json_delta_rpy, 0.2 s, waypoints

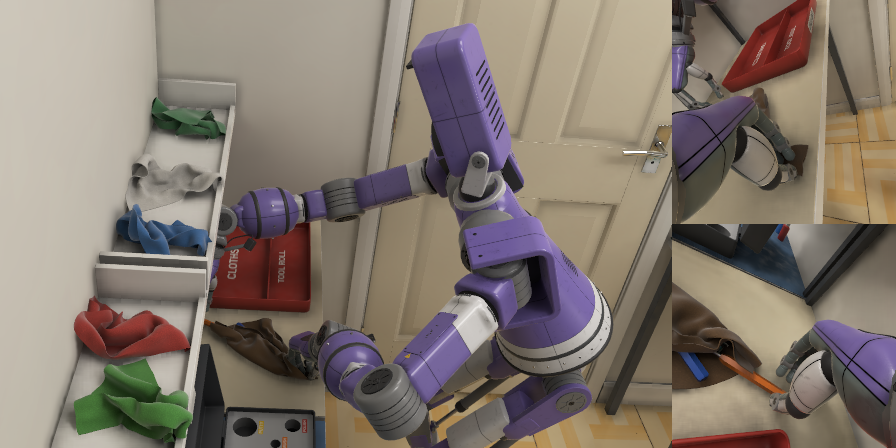R 644 -86 32, 0 0 -100, 43 90 0, 22, tips 15 28 124, 21 65 126, 4 65 125, -13 66 122. L 392 61 15, 1 -1 -100, -53 85 -1, 5, tips 15 -34 124, 21 -53 124, 4 -55 124, -13 -51 122. Base. Camera 472 1266 1305, -7 -80 -59, -100 1 9

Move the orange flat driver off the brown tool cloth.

{"right": {"position": {"x": 1.2, "y": 0.2, "z": -0.2}, "rotation": {"roll": 0.0, "pitch": 0.2, "yaw": 0.0}, "thumb": {"thumb_x": 0.2, "thumb_y": 0.1, "thumb_z": 0.0}, "index": {"index_x": 0.0, "index_y": 0.1, "index_z": 0.0}, "middle": {"middle_x": 0.0, "middle_y": 0.1, "middle_z": 0.0}, "ring": {"ring_x": 0.0, "ring_y": 0.1, "ring_z": 0.0}}, "left": {"position": {"x": -0.7, "y": 2.2, "z": -8.9}, "rotation": {"roll": 0.3, "pitch": 0.3, "yaw": 0.1}, "grip": 0.07, "thumb": {"thumb_x": 0.2, "thumb_y": -0.5, "thumb_z": 0.0}, "index": {"index_x": -0.7, "index_y": -1.6, "index_z": 0.5}, "middle": {"middle_x": -0.3, "middle_y": -1.9, "middle_z": 0.7}, "ring": {"ring_x": 0.0, "ring_y": -0.2, "ring_z": -0.1}}, "base": {"forward": 0.0, "left": 0.1, "turn_left": 0.0}}
